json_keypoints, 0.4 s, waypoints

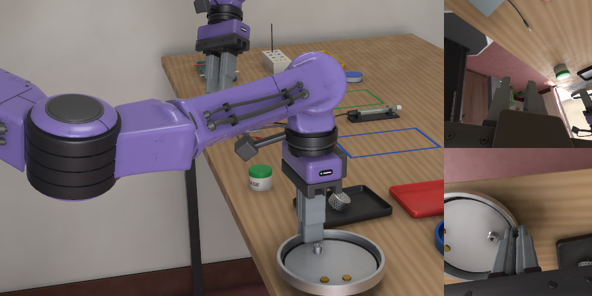R 571 -323 39, 0 1 -100, -3 100 1, 5. L 560 120 116, -25 -50 -83, 62 -74 26, 22. Camera 240 -1170 534, 22 90 -38, 97 -26 -4
{"right": {"points": [571.2, -324.4, 158.5, 571.5, -336.2, 38.4, 570.8, -310.7, 38.6]}, "left": {"points": [590.6, 179.8, 215.7, 573.2, 104.0, 121.9, 547.0, 135.3, 111.0]}}

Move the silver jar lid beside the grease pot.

{"right": {"points": [568.2, -294.1, 202.0, 570.4, -304.0, 82.0, 565.7, -284.5, 82.0]}, "left": {"points": [590.0, 180.4, 216.0, 572.7, 104.4, 122.2, 546.4, 135.8, 111.2]}}
